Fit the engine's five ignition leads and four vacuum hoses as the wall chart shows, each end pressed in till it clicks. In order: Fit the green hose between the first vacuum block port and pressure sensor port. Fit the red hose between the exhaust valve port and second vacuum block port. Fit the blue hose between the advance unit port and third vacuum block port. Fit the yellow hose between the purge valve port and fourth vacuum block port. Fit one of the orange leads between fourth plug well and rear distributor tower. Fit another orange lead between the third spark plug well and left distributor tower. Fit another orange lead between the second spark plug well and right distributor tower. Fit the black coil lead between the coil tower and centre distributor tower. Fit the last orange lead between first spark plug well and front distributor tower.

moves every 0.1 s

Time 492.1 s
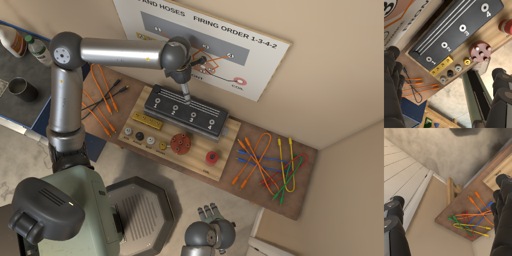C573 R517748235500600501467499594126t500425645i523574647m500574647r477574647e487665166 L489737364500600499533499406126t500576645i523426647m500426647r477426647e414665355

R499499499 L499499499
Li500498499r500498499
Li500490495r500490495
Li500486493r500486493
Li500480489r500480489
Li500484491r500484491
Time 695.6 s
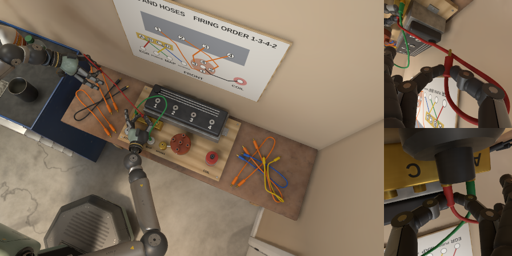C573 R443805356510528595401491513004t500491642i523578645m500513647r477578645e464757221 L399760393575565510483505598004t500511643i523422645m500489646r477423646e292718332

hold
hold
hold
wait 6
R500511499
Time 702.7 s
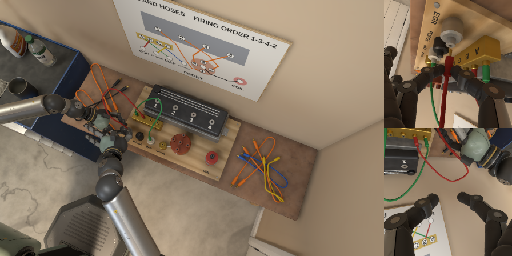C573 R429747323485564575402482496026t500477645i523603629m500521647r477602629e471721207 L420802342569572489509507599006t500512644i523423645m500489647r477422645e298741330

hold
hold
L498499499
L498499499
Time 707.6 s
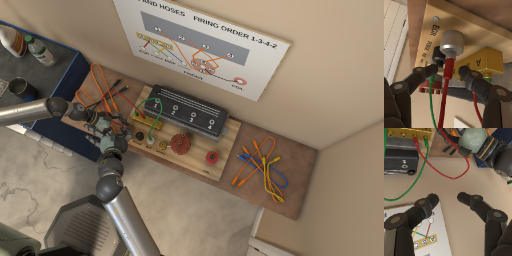C573 R429747323485564575402482496026t500477645i523603629m500521647r477602629e471721206 L420808342569571488509507599028t500524645i523401632m500478647r477400631e298745330

L494497500i500496496
L480493501i500498498
L466485500i500498498e467493508
L460473497i500497497e462485509
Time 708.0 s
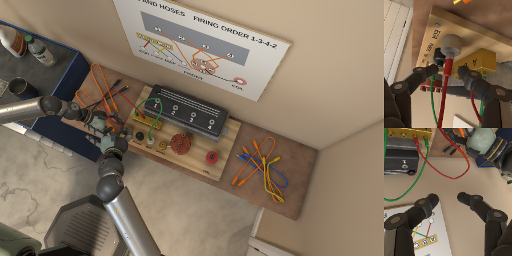C573 R429747323484564575402482495026t500477645i523603629m500521647r477602629e471722207 L413805342569571489509507599027t500523645i523400631m500479646r477398629e290743332

L460461494
L466451492
L472445493500500499500
L478441496
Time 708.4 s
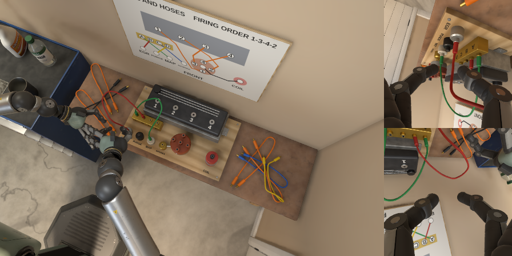C573 R429747323485564575402482495026t500477645i523603629m500521647r477602629e471722206 L398786340570571489508507599027t500523645i523400631m500479646r477398629e274734334

L482440499500499499500
L485438501501499499500
L487439502501499499500e492470498
L486438504502498498500e492468496
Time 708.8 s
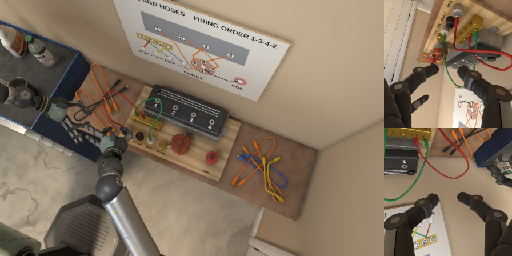C573 R429747323485564575402482496026t500477645i523603629m500521647r477602629e471722207 L392760340571570492507505600027t500523645i523400631m500479646r477398629e268722333

L483441506502498498500e489471495
L475445509501498498500
L467451513501499498500
L457463517501499498500
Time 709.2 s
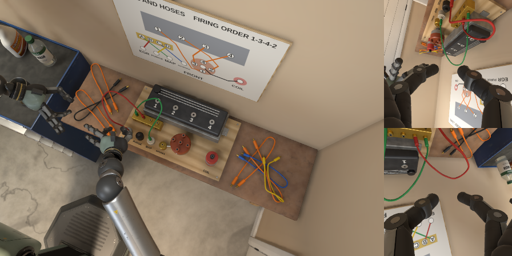C573 R429747323485564575402482495026t500477645i523603629m500521647r477602629e471722207 L382736344573568495504503600027t500523645i523400631m500479646r477398629e260711330

L449474520502498498500
L444488522502498499500
L443498523501498499500
L443507523501499498500
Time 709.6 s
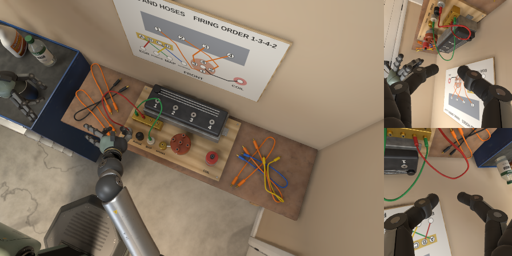C573 R428747323485564575402482495026t500477645i523603629m500521647r477602629e471722207 L359730354575566499501500600027t500523645i523400631m500479646r477398629e243712325

L446516521501499498500e461513483
L456525517501499499500
L466532513501499500500
L477532509501499500500
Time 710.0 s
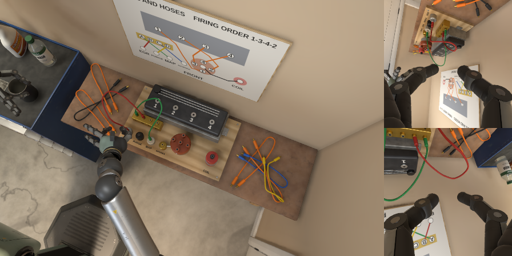C573 R428747323485564575402482495026t500477645i523603629m500521647r477602629e471722207 L339740362576565501500499600027t500523645i523400631m500479646r477398629e228719318

L485526505
L493514501
hold
hold
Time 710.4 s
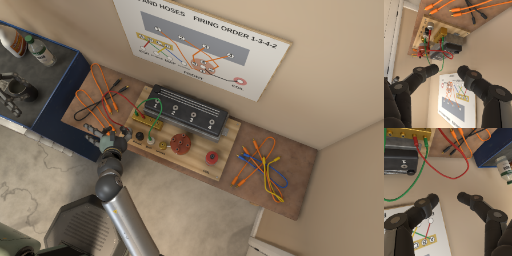C573 R428747323485564575402482496026t500477645i523603629m500521647r477602629e471722207 L335747364577564502499498600027t500523645i523400631m500479646r477398629e224722316

hold
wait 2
L500499499
L501499499
hold
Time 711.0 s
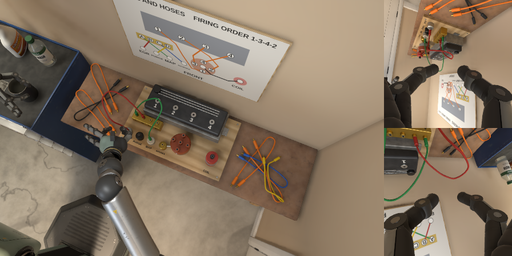C573 R428747323485564575402482496026t500477645i523603629m500521647r477602629e471722207 L336747364576564502499498600027t500523645i523400631m500479646r477398629e224722316

hold
hold
B501499499
B504493496
B509482490
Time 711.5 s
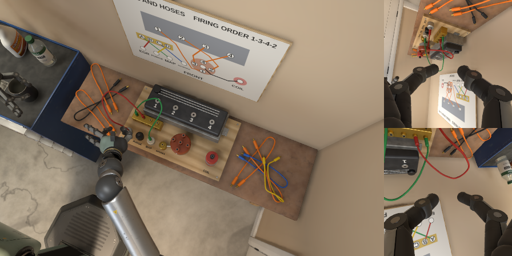C573 R429747323485564575402482496026t500477645i523603629m500521647r477602629e472722206 L337747364577564502500498600027t500523645i523400631m500479646r477398629e226722317

B514470483
B519461478
B523452473
B526447469
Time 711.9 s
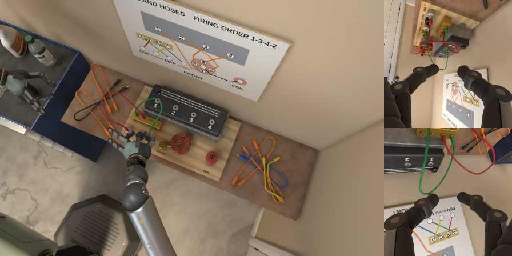C573 R455747317490565576402482502026t500477645i523603629m500521647r477602629e490722197 L366747364576564497506498600027t500523645i523400631m500479646r477398629e252722324

B527443467
B527443467
B527444467
B525447469
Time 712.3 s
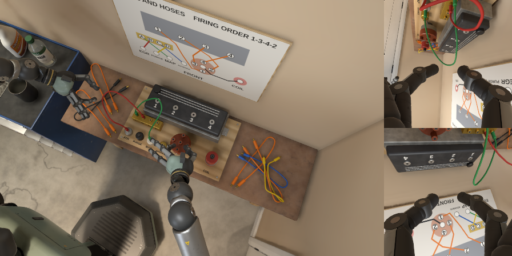C573 R493747303497564576402482512026t500477645i523603629m500521647r477602629e515722181 L409747359576564489516498599027t500523645i523400631m500479646r477398629e290722331

B523452472
B519460477
B516469481
B510480488
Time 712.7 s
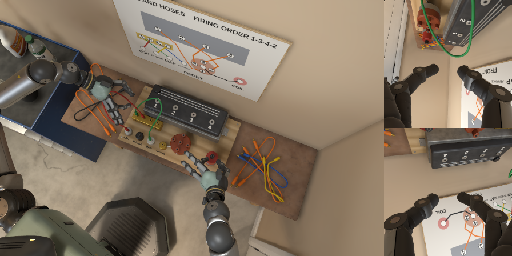C573 R520747291503564577404481519026t500477645i523603629m500521647r477602629e533722168 L440747353574565484523498597027t500523645i523400631m500479646r477398629e319722333

B505491494
hold
hold
hold
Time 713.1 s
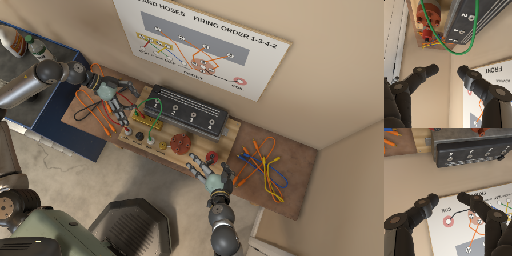C573 R522747290504564576404482520026t500477645i523603629m500521647r477602629e535722166 L443747352575564483524498597027t500523645i523400631m500479646r477398629e323722334

hold
hold
hold
hold
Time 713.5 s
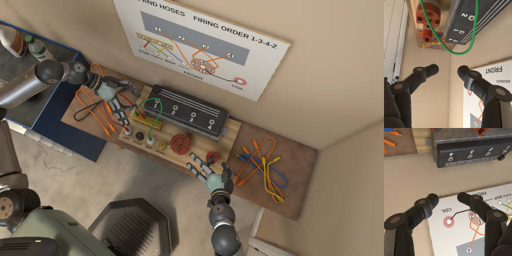C573 R523747290504564576404482520026t500477645i523603629m500521647r477602629e535722166 L444747352574565483524498597027t500523645i523400631m500479646r477398629e324722334

hold
hold
R509510503496507507500
R520522508492515515500
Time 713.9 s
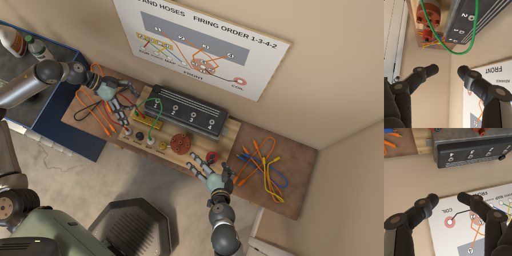C573 R524748290504566575405479524026t500477645i523603629m500521647r477602629e535722168 L443747352575564483524498597027t500523645i523400631m500479646r477398629e324722334

R526530512489522521500
R527532513487528523500
R526531512486532523500
R525530512486534522500e498487542
